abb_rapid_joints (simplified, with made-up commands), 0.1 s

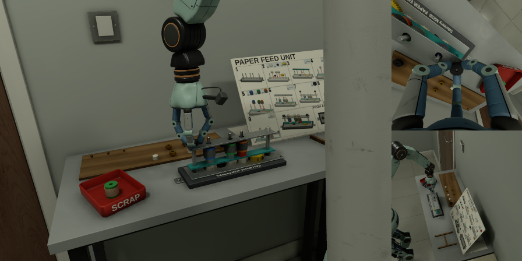R joints -22 24 112 -6 36 -67, 404 168 104, 0 -1 -100, -6 100 -1, 21, tips 0 -19 146, 16 9 146, -15 9 146. Torso joints 271. Base. Camera -199 371 357, 89 -31 -34, -36 -93 -7
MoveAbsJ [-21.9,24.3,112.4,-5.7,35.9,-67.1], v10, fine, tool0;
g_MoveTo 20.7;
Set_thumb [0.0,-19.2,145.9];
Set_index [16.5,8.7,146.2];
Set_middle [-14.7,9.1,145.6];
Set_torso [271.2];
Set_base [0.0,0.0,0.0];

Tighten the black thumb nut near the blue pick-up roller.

MoveAbsJ [-21.9,24.4,112.3,-5.5,36.1,-41.0], v10, fine, tool0;
g_MoveTo 5.7;
Set_thumb [0.0,6.2,131.4];
Set_index [-14.8,-7.8,122.7];
Set_middle [15.3,-8.9,122.7];
Set_base [-0.1,0.1,0.0];
